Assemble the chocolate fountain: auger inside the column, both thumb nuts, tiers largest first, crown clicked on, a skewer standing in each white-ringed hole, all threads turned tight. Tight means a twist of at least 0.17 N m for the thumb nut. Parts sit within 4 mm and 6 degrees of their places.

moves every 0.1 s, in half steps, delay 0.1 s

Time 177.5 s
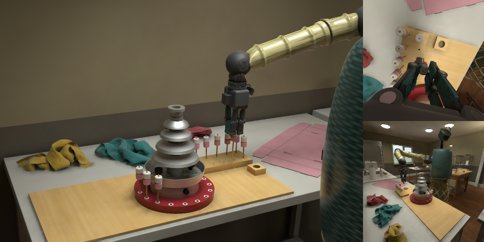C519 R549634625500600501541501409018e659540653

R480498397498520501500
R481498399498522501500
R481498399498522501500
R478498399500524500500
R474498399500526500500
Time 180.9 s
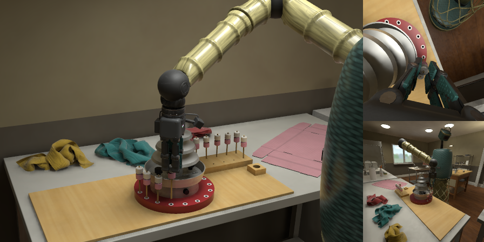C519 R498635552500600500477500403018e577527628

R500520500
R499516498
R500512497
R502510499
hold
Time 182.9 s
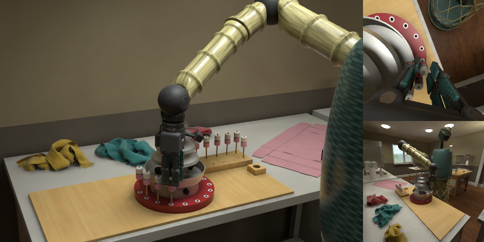C519 R499644552500600500477500403027e574530627

R504460499
R528448504502498499500e534478515
R556448510500496500500e554476524
R580466519499492498500
R593486530499490498500
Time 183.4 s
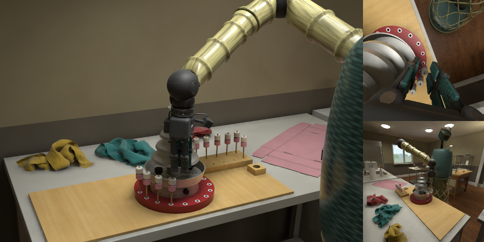C519 R510633554501600500480500402027e585524632

R593498540500488500500
R590500549500484500500
R585504561499480498500
R575504571500480500500e612520545
R565504581502478499500e610526539
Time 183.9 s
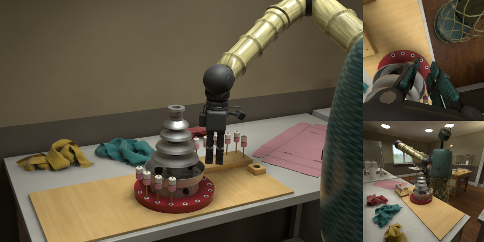C519 R533633569500600500496500400027e613526645

R557504588502476499500e611528533
R548504592500476500500e611530526
R540504595500478500500e606530520
R534506600502478499500e598532516
R529506601502476499500e588532510
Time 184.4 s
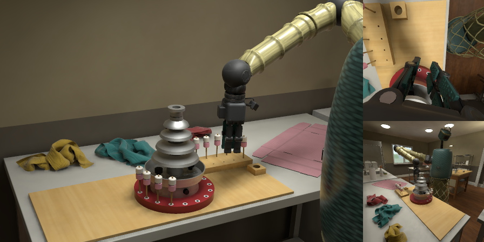C519 R546634595499600499518500402027e644534652

R528504602502478499500e586532507
R528504599502480499500
R529504601502480499500
R529504601502480499500
R533504596502482499500
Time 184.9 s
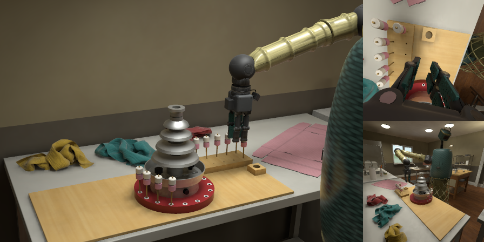C519 R554635623500600499537499407027e665543653

R534504587502486499500
R531502574502490499500
R528502559502492499500
R520502540501494502500
R514500525
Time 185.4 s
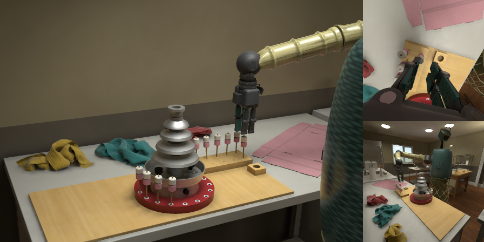C519 R561636642499600499546499411027e678549652

R507500510502498499500
R501500502
hold
hold
R497510500
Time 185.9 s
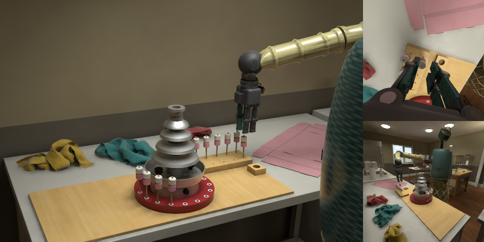C519 R562636643500600499547499412027e679550652

R494524502502500499500
R494532502e484508505
R494532499
R499524498
R502514499
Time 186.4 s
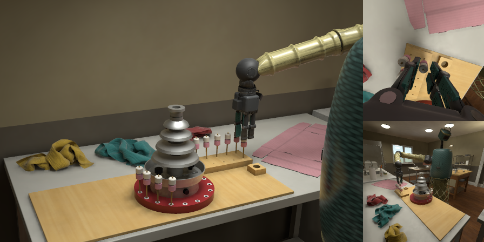C519 R561643644501600500547500412027e676551653

R499508498
R499502498
hold
R502498499500500500489
hold
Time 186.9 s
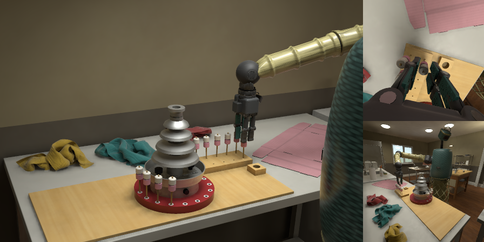C519 R561644644500600500547500412023e676551653

R499500498
hold
hold
R503500498500500500496
R508496497
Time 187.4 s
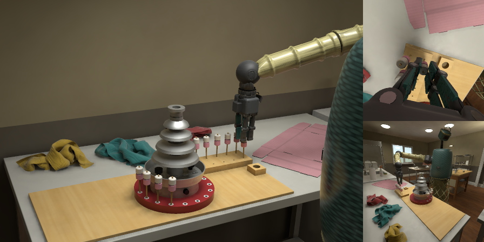C519 R561644644500600500547500412018e676551653

R506472498
R500448497
R493448488
R484462472500502500500
R472478443500504500500
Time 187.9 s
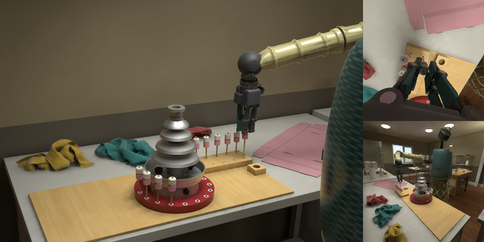C519 R561634641500600500546500411018e678549652

R461492416500506500500
R458498402500508500500
R461498396500510500500e429472506
R466496395500512500500
R466496395498512501500
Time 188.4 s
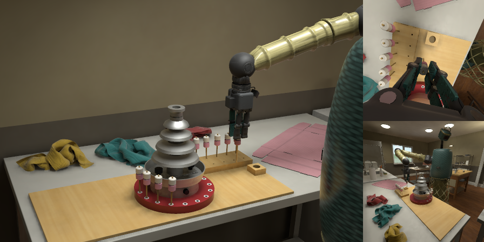C519 R551633615501600501539501408018e659540653

R466498395498512501500
R464498394498514501500
R462496394498514501500e404472490
R458496396498512501500e398474485
R450498402498512501500e390474478
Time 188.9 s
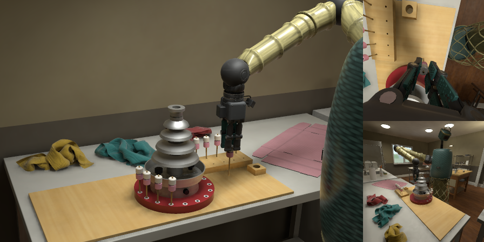C519 R542633586500600501527501404018e632530650

R444498407498514501500e385474472
R436498410498514501500e383478466
R429498416498512501500e384482460
R421498427498510501500e389492457
R419498436498508501500e402492457
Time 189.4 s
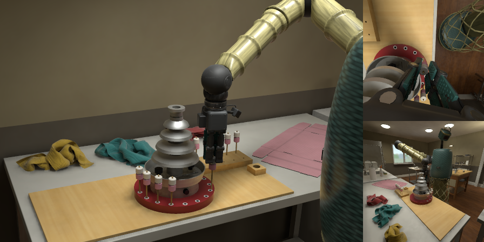C519 R524633562501600501516501401018e600525640

R425498451498506501500e417500460
R438498465501504502500e438504472
R456498478e460504480
R472498489500502503500e477500487
R485500497
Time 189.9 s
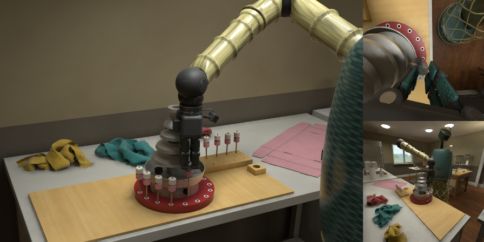C519 R509632553500600501512501401018e585524632

hold
hold
hold
R500510500500500497500
R498520501
R497524500
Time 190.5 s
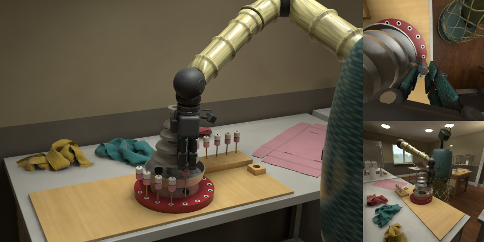C519 R509634553501600501512501401018e583526632

R497522500
R500518500
R500514500
R502512499
R502510499
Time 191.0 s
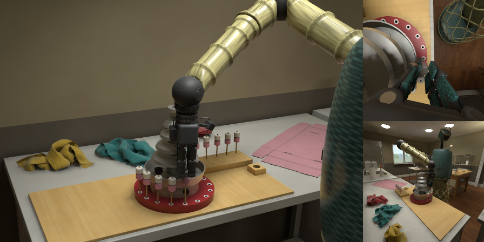C519 R508639554501600501512501401018e581528632

hold
R500502500
hold
hold
R502506496
R505514496
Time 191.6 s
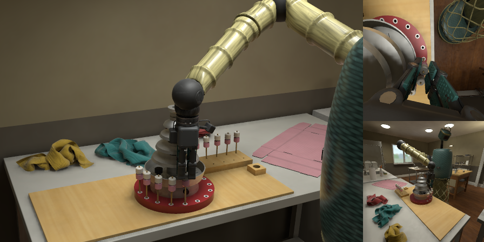C519 R509641554501600501512501401018e581529632

R505516496
R503514498499500498500
R502510499
hold
R500504497
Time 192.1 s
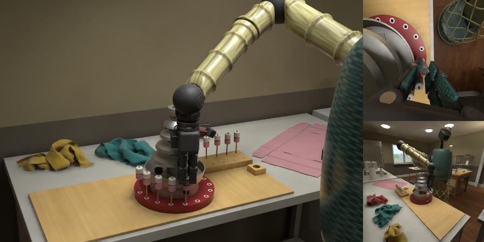C519 R510644553501600501512501401018e580530632

R500504497500500500510
hold
hold
hold
R500496500
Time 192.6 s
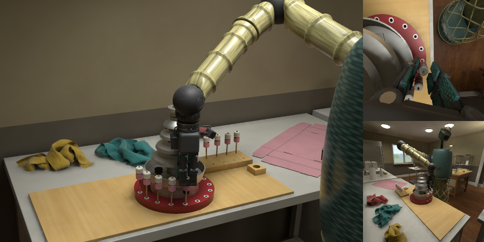C519 R510644553501600501512501401028e580530631

R500478500
R502460503
R523450513500498500500
R548452526500496500500
R567466545500496500500
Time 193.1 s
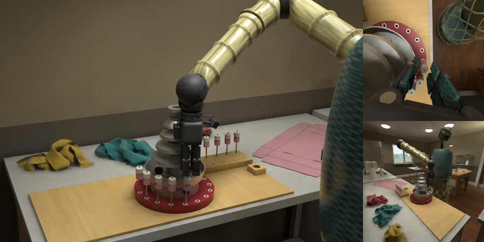C519 R515634556501600501513501401028e589525634

R575486559499494498500e597500544
R569498571499490498500e601516546
R558504579500488500500e600522542
R542504588502488499500e596522537
R526504593502486499500
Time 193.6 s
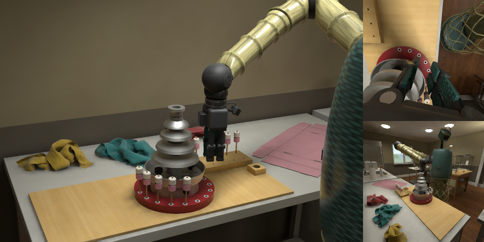C519 R531633577501600500522500403028e616528647

R505506599500484500500
R491508600500484500500
R480506599502486499500
R473506596502486499500
R467506595500486500500
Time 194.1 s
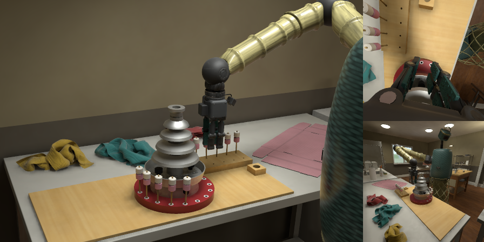C519 R528634604501600500536500407028e630534651

R466506594501486502500
R466504591501488502500
R471504585501490502500e498516504
R477502573503494500500e498516504
R484502558503496500500
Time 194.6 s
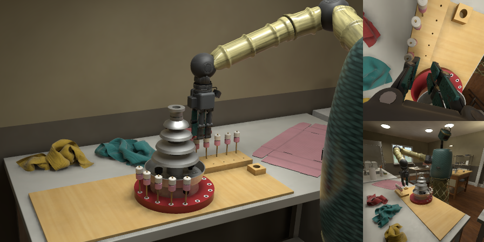C519 R520636628501600499546499411028e631538652

R490502540500496500500
R494500525
R498500511
hold
hold
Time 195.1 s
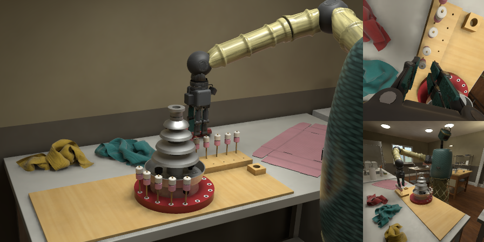C519 R519636634501600499547499412028e631539653

R499498498
hold
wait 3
R498498497
hold
hold
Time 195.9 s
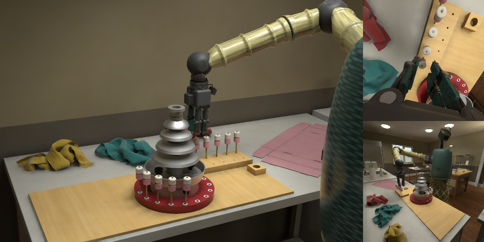C519 R518636634501600499547499412028e630539653

R502500499
R500506500501500502500
R498520501
R497530502
R498532501
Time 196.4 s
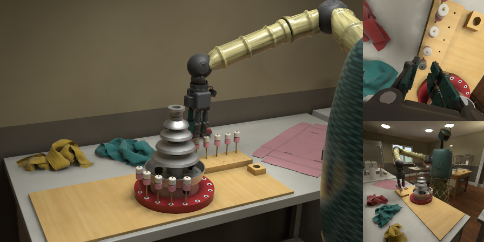C519 R518640635500600500547500412028e630541653

R499528498
R500520497
R499512498
hold
hold
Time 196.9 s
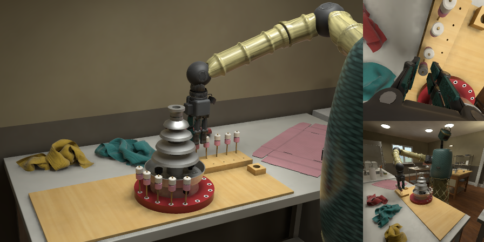C519 R518645635500600500547500412028e628542653

R502498499502500499487
hold
R499498498
hold
hold
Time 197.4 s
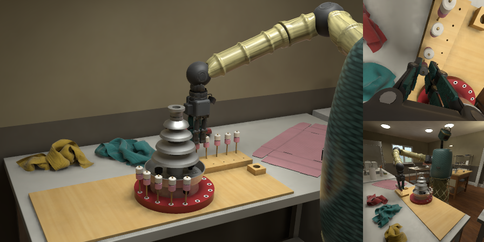C519 R518645635501600500547500412018e628542653

R503500498501500502496
R505494496
R503470498
R499448496
R499450486
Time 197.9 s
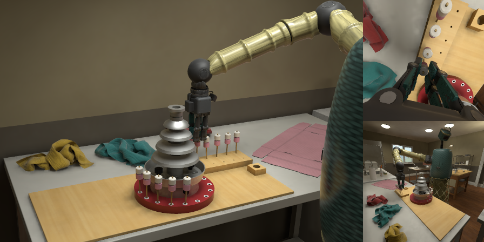C519 R519639634500600501547501412018e630540653

R501464472
R509480443
R516490415
R522496400
R527496397e493494498
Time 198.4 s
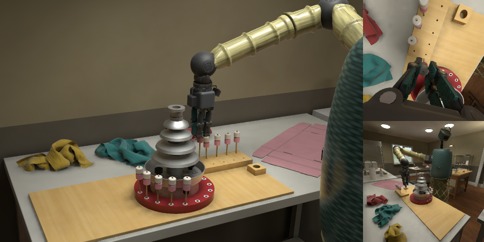C519 R522634617500600501547501412018e630535651

R530496397e493494498
R530498397497500500500
R524498396
R517496397
R503496395
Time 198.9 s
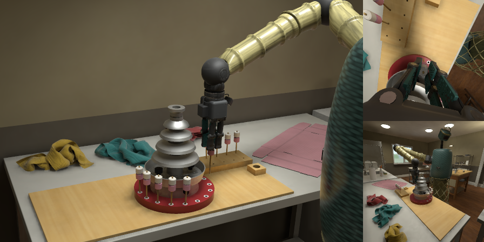C519 R530633589500600501547501412018e623531649

R490498394
R475498401500500500500
R463498412e410490468
R458498429
R460500448
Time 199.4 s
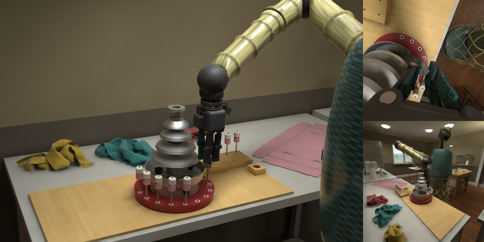C519 R523633564500600502547502412018e601526641

R469500466
R481500479
R490498490
hold
hold
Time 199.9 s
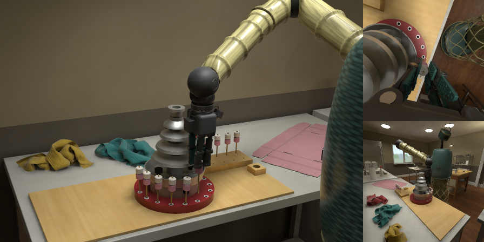C519 R518633558500600501547501412018e594525637

hold
hold
R499510498502500499500
R497520500502500496500
R497524500
R500522500502500499500
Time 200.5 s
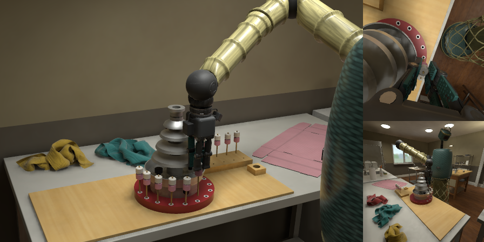C519 R518636558501600502547501412018e591527637

R502520499
R502516499
R500512500
R500510500
hold
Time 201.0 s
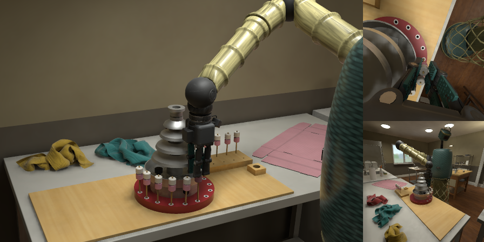C519 R518641559501600503547502412018e589529636

hold
hold
R503506498
R506514498
R504516499
R504514499499500498500
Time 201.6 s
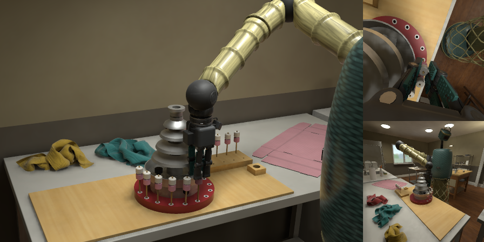C519 R519643558501600503547502412018e589530637

R502510499
hold
hold
R502500499500500500510
hold
